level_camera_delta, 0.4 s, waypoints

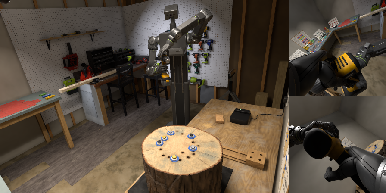R 161 336 1424, 95 -21 -25, -29 -20 -94, 34, tips 30 19 95, 18 91 99, 5 40 78, -8 30 70, -25 43 67. L 122 273 1422, -1 98 17, 99 -1 13, 47, tips 13 -11 105, 17 -71 105, 3 -71 105, -11 -69 102, -24 -69 92. Base. Camera 1566, -5 38 92, 99 12 0

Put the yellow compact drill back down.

R501497501499500502543t485471505i505520490m499515512r498510515l504510507 L500499502500500500485t502466490i500520497m500512498r501505499l500501500 B500500500
